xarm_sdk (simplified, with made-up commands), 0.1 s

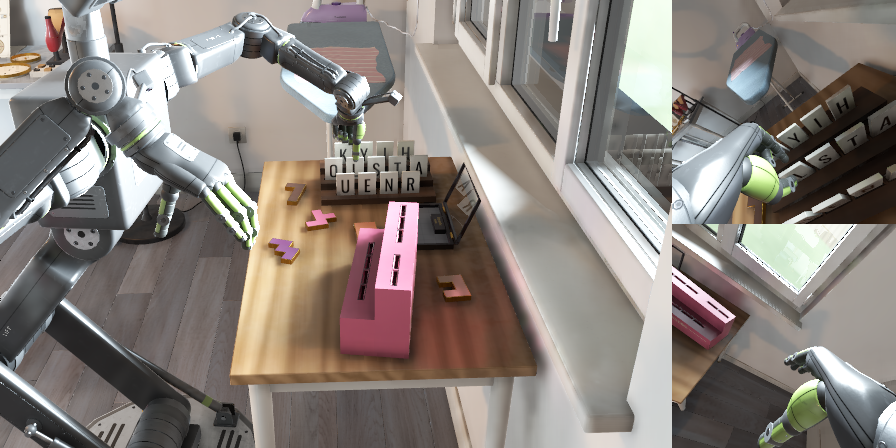R 316 -395 365, 0 0 -100, 100 0 0, 96, tips 15 -12 123, 21 106 124, 4 106 125, -13 107 122, -28 104 102. L 443 478 104, 0 -1 -100, 15 -99 1, 10, tips 15 -29 124, 15 -64 125, 6 -44 74, -10 -40 66, -21 -39 60. Base. Camera 572 -1181 812, -10 87 -48, 99 10 -2
right.set_servo_cartesian([316.5, -394.8, 364.6, -179.9, 0.0, 90.0])
right.set_gripper_position(850)
right.move_thumb(15.0, -12.0, 123.1)
right.move_index(21.1, 105.7, 124.2)
right.move_middle(4.0, 106.3, 125.3)
right.move_ring(-12.5, 106.7, 121.6)
right.move_little(-28.1, 104.4, 102.2)
left.set_servo_cartesian([442.6, 477.7, 104.3, 179.7, 0.0, 8.7])
left.set_gripper_position(92)
left.move_thumb(15.1, -28.7, 124.4)
left.move_index(15.3, -64.3, 125.2)
left.move_middle(6.2, -43.7, 74.4)
left.move_ring(-10.0, -40.4, 65.9)
left.move_little(-21.3, -39.0, 59.5)
base.move(0.0, 0.0, 0.0)

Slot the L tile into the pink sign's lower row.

right.set_servo_cartesian([316.6, -394.8, 364.5, -179.8, 0.0, 90.0])
left.set_servo_cartesian([442.5, 478.4, 94.4, 179.7, -0.1, 8.7])
left.set_gripper_position(97)
left.move_thumb(14.8, -28.5, 124.8)
left.move_index(14.5, -65.3, 125.3)
left.move_middle(6.1, -43.6, 74.6)
left.move_little(-21.0, -39.0, 59.6)
base.move(0.0, -0.1, 0.0)
